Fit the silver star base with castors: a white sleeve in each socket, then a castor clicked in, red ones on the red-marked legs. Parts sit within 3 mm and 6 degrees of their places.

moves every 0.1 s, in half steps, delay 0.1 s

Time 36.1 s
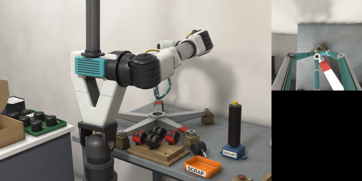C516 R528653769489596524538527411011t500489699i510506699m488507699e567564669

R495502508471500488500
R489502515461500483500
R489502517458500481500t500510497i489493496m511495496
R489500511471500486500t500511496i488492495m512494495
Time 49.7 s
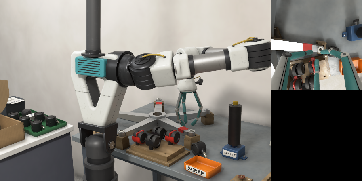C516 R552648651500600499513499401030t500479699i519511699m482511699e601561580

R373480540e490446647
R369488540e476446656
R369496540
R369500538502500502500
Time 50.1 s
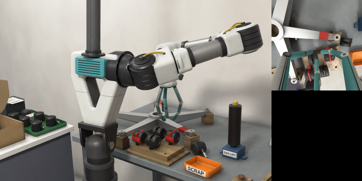C516 R529644658501600498513498401030t500479699i519511699m482511699e599550606

R369506538
R368510536e426480652
R368516536e413486649
R368520536e401496642
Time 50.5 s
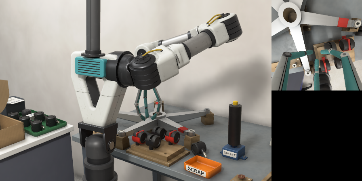C516 R507645665501600499513499401030t500479699i519511699m482511699e588544636

R370526534e398506630
R372534532
R376542530502500502500
R389554521
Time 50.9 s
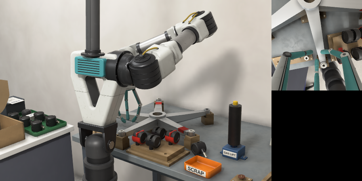C516 R485650671501600499513499401030t500479699i519511699m482511699e569544661

R413564511
R442558503
R470536498
hold
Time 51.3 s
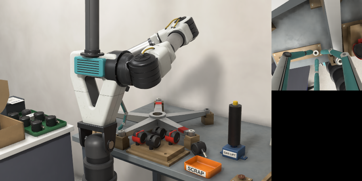C516 R471660673500600499513499401030t500479699i519511699m482511699e552551675

hold
hold
hold
R498512500
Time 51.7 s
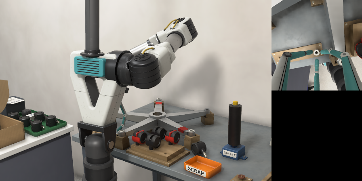C516 R471661673500600499513499401030t500479699i519511699m482511699e551552676

R498526500
R496536500
R498536500502498500500
R496526498
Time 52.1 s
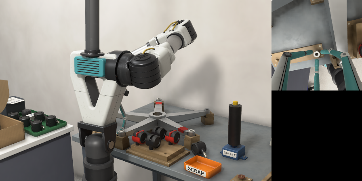C516 R471666673500600499513499401030t500479699i519511699m482511699e551554677

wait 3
R498498500
hold
Rt500504500i496498500m504498500
hold
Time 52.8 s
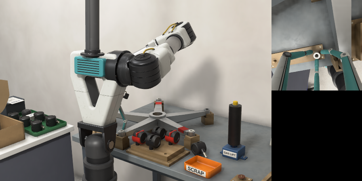C516 R470668673500600500514500401030t500479699i519511699m482511699e550556678

Rt500504500i496498500m504498500
Rt500504500i497498500m504498500
Rt500504500i497498500m503498500
Rt500504500i497498500m503498500
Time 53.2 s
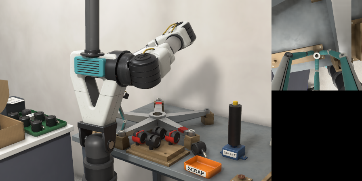C516 R470668673500600500514500401019t500484699i514508699m486508699e550556678

Rt500504500i497498500m503498500
Rt500504500i496498500m504498500
Rt500502499i498498499m502498499
Rt500505498i492495497m507495497
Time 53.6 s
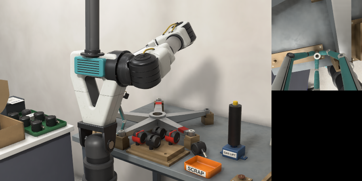C516 R470668673500600500514500401013t500488700i512507700m489507700e550556678

Rt500509496i487492494m512493494
Rt500510496i486492494m513493494
R498494500i487493495m513493495e502492498
R498484500
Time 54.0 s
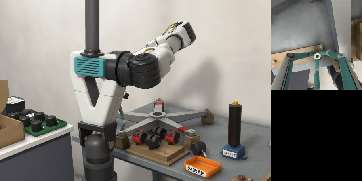C516 R470668673500600500514500401011t500489699i511506699m490506699e550556678

R498472498
R498464498i487492495
R508454501
R523442510502502498500
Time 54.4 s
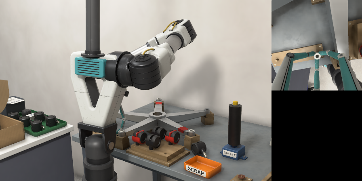C516 R471665673500600500514500401011t500489698i511507699m490506699e550553677

R550436520504504498500
R577438530506504500500
R597446537508504499500e601466412
R612456541508506499500e605476402
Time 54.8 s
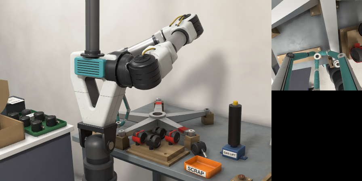C516 R478655676500600502512502401011t500489698i511507699m490506699e559547670

R616466543508506499500e594488400
R616476545508506499500e592498398
R618480545508504499500
R618486545508504497500
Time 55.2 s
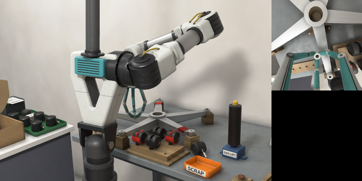C516 R498648684500600507509507401011t500489698i511507699m490506699e576544653

R618488545510506497500
R618490545510506497500
R620492543510506499500
R620494543508506499500e544520416
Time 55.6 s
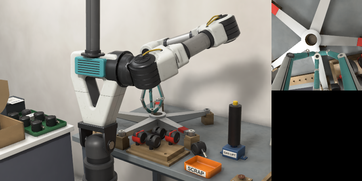C516 R518646692500599512506512401011t500489698i511507699m490506699e588546637

R620498545508506499500
R620500545508504499500
R618502545510504499500
R620502545510504499500
